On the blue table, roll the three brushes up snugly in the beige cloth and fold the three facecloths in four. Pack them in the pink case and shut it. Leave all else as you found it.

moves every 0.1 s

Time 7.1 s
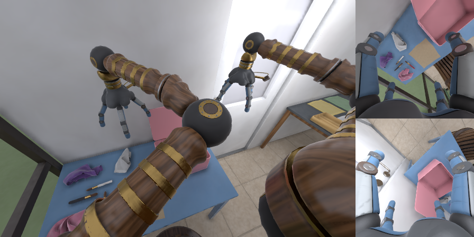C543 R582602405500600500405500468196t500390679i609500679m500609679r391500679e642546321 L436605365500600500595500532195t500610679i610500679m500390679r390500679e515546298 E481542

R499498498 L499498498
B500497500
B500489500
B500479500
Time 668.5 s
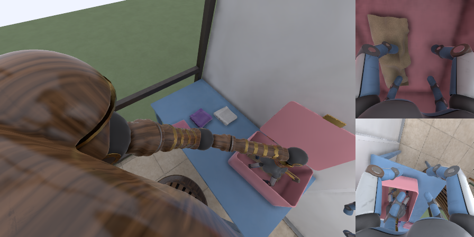C558 R669651223500600500401500483090t500445679i554500679m500554679r446500679e636538133 L630711288500600500494500400120t500570679i570500678m500431678r430500679e527639310 E535558

L498504499
L498504499
Lm500499501
Li500500501
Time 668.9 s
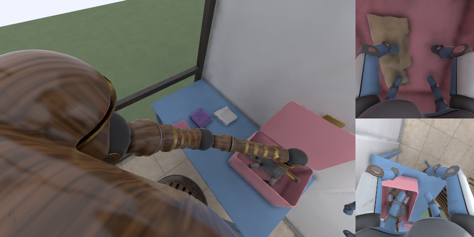C558 R669651223500600500401500483090t500445679i554500679m500554679r446500679e636538134 L631711288501600502494502400120t500570679i570500678m500431678r430500679e528639310 E535558

hold
Lm500498502
hold
hold
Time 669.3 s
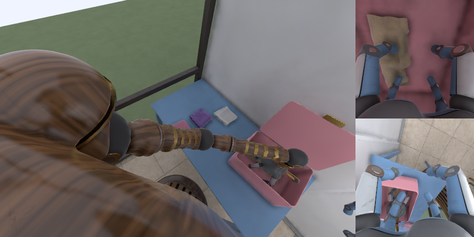C558 R669651223500600500401500483090t500445679i554500679m500554679r446500679e636538134 L631711288501600502494502400120t500570679i570500679m500430679r430500679e528639310 E535558

L499502501498500501500
L501500502498500502500
L503500503
L503501504m500498501
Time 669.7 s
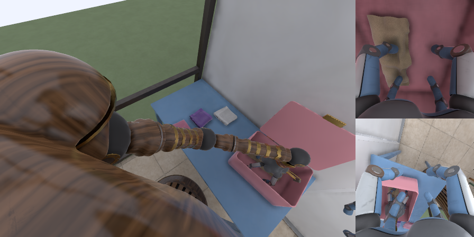C558 R669651223500600500401500483090t500445679i554500679m500554679r446500679e636538134 L632711289499600502494502400121t500570679i570500679m500430679r430500679e530637309 E535558

L502501505
L502500505
L503498504
L504498504m499500500
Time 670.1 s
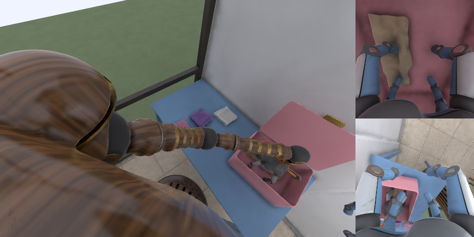C558 R669651223500600500401500483090t500445679i554500679m500554679r446500679e636538133 L634711291499600501494501400121t500570679i569500679m500429680r430500679e531636309 E535558

L504499504m499501500
L503498504i501499500e507492501
L503498504i501499500
L504499505i502499499m501500499
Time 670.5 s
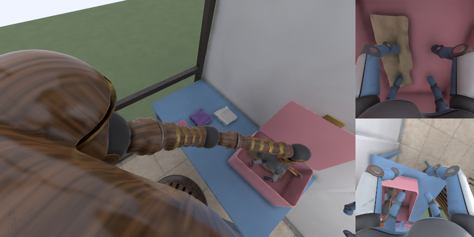C558 R669651223500600500401500483090t500445679i554500679m500554679r446500679e636538134 L636711293499600501494501400120t500570679i568501679m498431680r430500679e533633310 E535558

L504499504i502498499m502500499
L504499505i503498500
L504499505m503498500
L504498505i504497500m503497500
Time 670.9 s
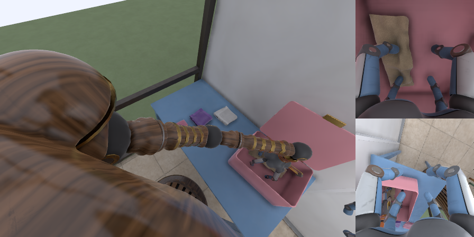C558 R669651223500600500401500483090t500445679i554500679m500554679r446500679e636538134 L638711295499600501494500400118t500570679i568501678m499432679r430500679e535631310 E535558

L504498505m503497500
L503499505i504497501m503497500
L503499505
L503499505
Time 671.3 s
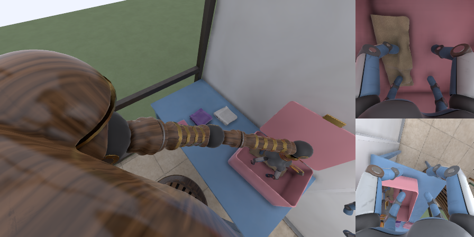C558 R669651223500600500401500483090t500445679i554500679m500554679r446500679e636538134 L640711296499600500494500400119t500570679i568501678m500431678r430500679e537629310 E535558

L502499503m502497501
Li506496501m503496501
Lm503495501
Li508495501
Lt500497500i500497501m503501501r503500500
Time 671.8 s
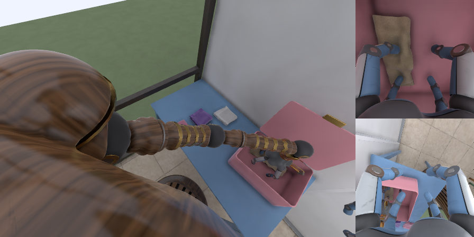C558 R669651223500600500401500483090t500445679i554500679m500554679r446500679e636538134 L641711297499600501494500400118t500570679i567502679m499432679r430500679e538629309 E535558

L499495501t500492500i493498501m502508501r508500500
L498490501t500488500i488498500m501512500r512500500
L497486499499500499500t500488500i488499500m500512500r512500500
L495482497t500487500i487500500m500513500r512500500
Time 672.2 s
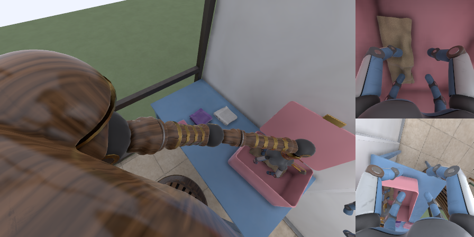C558 R669651223500600500401500483090t500445679i554500679m500554679r446500679e635538133 L640707296500600500494500400092t500556679i555500679m500445679r442500679e536629310 E535558

L493477496t500487500i487500500m500513500r513500500
L492474494t500494500i494500500m500506500r512500500
L491473493t500494500i495500500m500505500r506500500
L492472494t500498499i498500499m500502499r502500499e500497505
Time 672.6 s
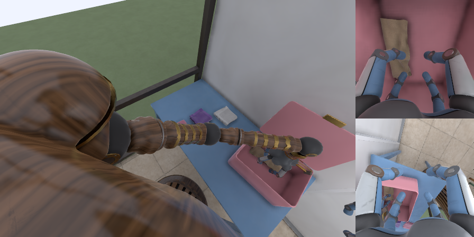C558 R669651223500600500401500483090t500445679i554500679m500554679r446500679e636538133 L638698294501600500494500400073t500546679i546500679m500454679r454500679e534631313 E535558

L493468495499501498500t500495498i492500498m500508498r505500498e498498508
L493463497499502496500t500499500i499500500m500502500r502500500e494501509
L491461498498502495500e493502509
L492460498498502495500
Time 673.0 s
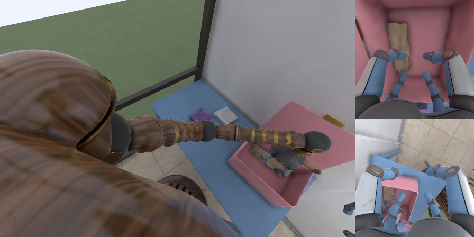C558 R669651223500600500401500483090t500445679i554500679m500554679r446500679e636538133 L635681293508600498491499400067t500544679i543500679m500457679r456500679e530633317 E535558

L493460497498502495500m500499500
L493464497499501495500
L495477498499501497500
hold
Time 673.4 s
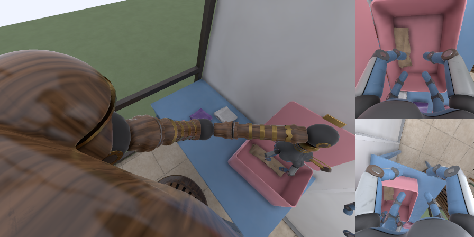C558 R669651223500600500401500483090t500445679i554500679m500554679r446500679e636538133 L633669292514599496489497401068t500544679i543500679m500457679r456500679e528633320 E535558

hold
hold
L482499511500501498500t500498500i498500500m500502500r502500500
L465499522501501497500t500497499i495500499m500504499r505500499e467522513
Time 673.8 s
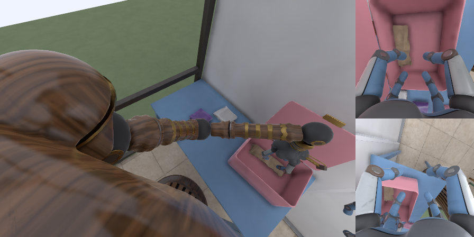C558 R669652223500600500401500483090t500445679i554500679m500554679r446500679e635538134 L628669295515599496488498401066t500543679i542500679m500458679r457500679e525635321 E535558

L457499526501501496500t500498500i499500500m500501500r502500500e461525514
L458500526501502497500
L459501525501502497500
L459500524501502497500
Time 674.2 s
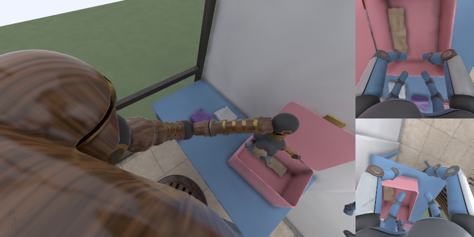C558 R669651223500600500401500483090t500445679i554500679m500554679r446500679e636538133 L611669306522598497486500401064t500542679i542500679m500458679r459500679e507646325 E535558

L459500525501502497500
L459501525501502498500e462518498
L459502525501502499500e463516496
L458502525500502499500e464516491
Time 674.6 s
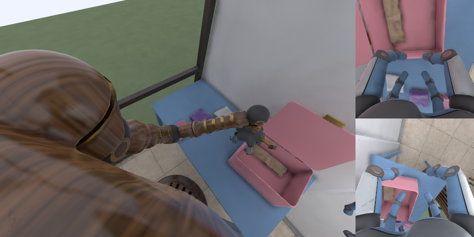C558 R669651223500600500401500483090t500445679i554500679m500554679r446500679e636538133 L594670318526597497483502402064t500541679i542500679m500458679r459500679e489656324 E535558

L458504523e466516487
L459506522500502501500e470514486
L462506520e475512486
L465505518499501502500e476508491
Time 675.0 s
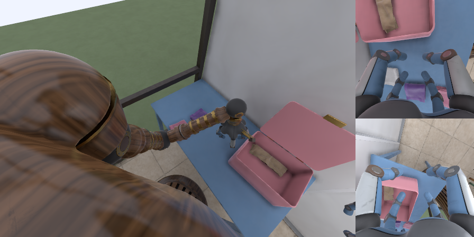C558 R669651223500600500401500483090t500445679i554500679m500554679r446500679e636538133 L578673327526596496480501402064t500541679i542500679m500458679r459500679e475662317 E535558

L467505517499501502500e475504499
L468505517500502501500e474502503
L467505517500502501500e473502502
L467505517e474501501
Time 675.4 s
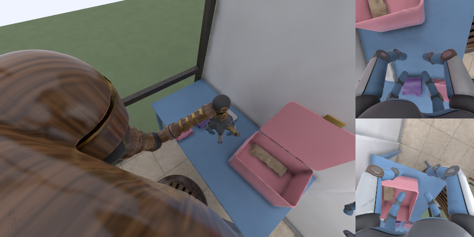C558 R669651223500600500401500483090t500445679i554500679m500554679r446500679e636538133 L564676335525597495478500402064t500541679i542500679m500458679r459500679e463664316 E535558

L467504517499501501500e475500501
L466505518499502502500e475500500
L465505518499502502500e475500499
L465505518e475500498
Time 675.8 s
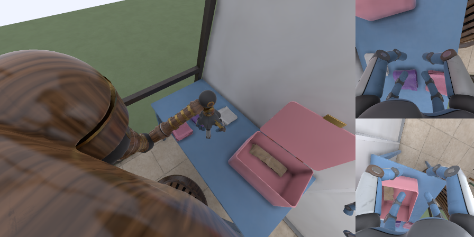C558 R670651223500600500401500483090t500445679i554500679m500554679r446500679e636538133 L549678342524597493476499403064t500541679i542500679m500458679r459500679e452665315 E535558

L463505519499501501500e474499496
L461506520499502501500e470496501
L460507522498502502500e459487518
L459508522497502504500e449476533
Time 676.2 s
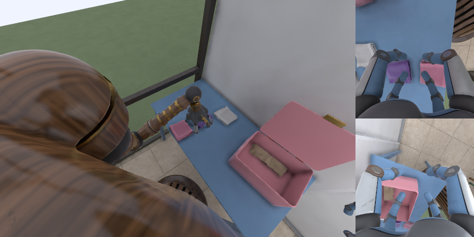C558 R670651223500600500401500483090t500445679i554500679m500554679r446500679e636538133 L533682352522597491473497404064t500541679i542500679m500458679r459500679e437663316 E535558

L459510522496502504500e446468538
L459511522496502504500e446463538
L459510521496503504500e453463532
L459509521496503504500e462467523
